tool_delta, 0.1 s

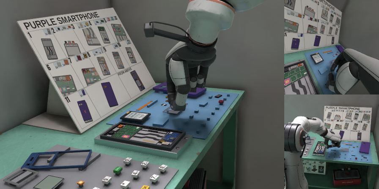R 65 287 788, -13 99 2, -7 -3 100, 0, tips 25 50 154, 26 81 157, 9 61 101, -14 58 90, -30 56 81. Base. Camera 1098, -2 30 95, 100 5 0

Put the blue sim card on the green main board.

R517491501503501482500t500501499i500499500m500500500r500500500l501500501
